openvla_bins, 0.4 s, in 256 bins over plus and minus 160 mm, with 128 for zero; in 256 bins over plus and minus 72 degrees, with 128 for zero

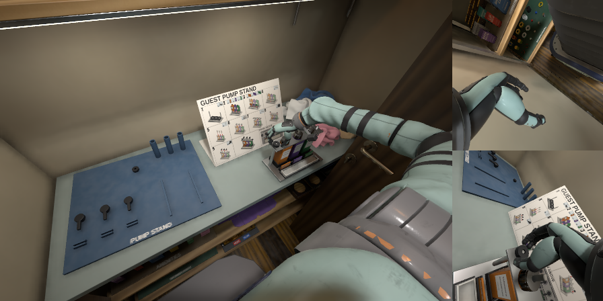R 201 -30 713, -3 67 74, -91 -32 25, 31, tips 14 18 104, 20 61 106, 5 62 105. L -302 758 481, 4 96 27, 42 23 -88, 39, tips 13 -4 104, 12 -75 105, 6 -36 62. Base. Head -31 46. Camera 1482, 2 -67 -74

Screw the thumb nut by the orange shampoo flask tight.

128 128 128 128 129 128 70 127 132 128 128 123 128 128 125 128 128 128 128 128 128 128 124 128 128 128 128 128 128 128 128 128 128 128 128 128 128
